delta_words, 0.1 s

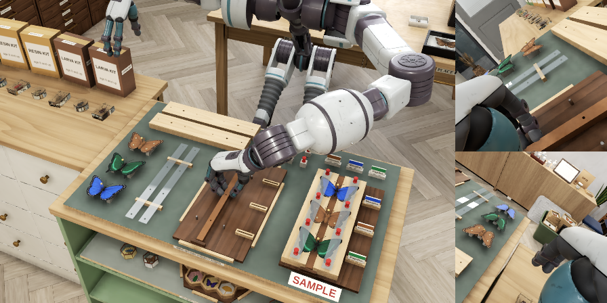R -329 755 1367, 0 100 0, -38 0 -93, 119, tips 21 -14 152, 30 130 154, 6 130 155. L -2 945 889, -6 100 0, 92 5 -40, 11, tips 21 -41 153, 34 -73 154, 9 -73 154. Base. Camera 988, 0 67 74, 100 0 0

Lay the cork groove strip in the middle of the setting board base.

R right 0t500500500i500500500 L down 1 close 11t501491498i499504499m499504498 B500500500
